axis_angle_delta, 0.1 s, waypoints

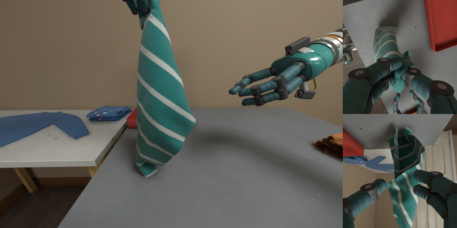R 461 -161 1028, 6 86 -51, -100 4 -5, 36, tips 0 -27 145, 12 26 147, -12 26 147. L 459 55 1188, 20 -6 -98, 93 -29 21, 0, tips 0 4 146, 12 -2 146, -12 -5 148. Base. Head 0 22. Camera 201 0 1081, 93 0 -37, 0 -100 0

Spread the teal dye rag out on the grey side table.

right position: 0.0 0.0 0.0; rotation: 0.10 0.65 0.76 0.2; gripper: 3.6; thumb: 0.0 0.0 0.0; index: 0.0 0.0 0.1; middle: 0.0 0.0 0.0
left position: -0.2 -0.2 0.2; rotation: -0.04 0.03 -1.00 11.6; thumb: 0.0 -3.3 -2.3; index: 0.0 2.6 -1.5; middle: 0.0 2.9 -1.7
base: 0.0 0.0 0.0
head: 0.0 0.3
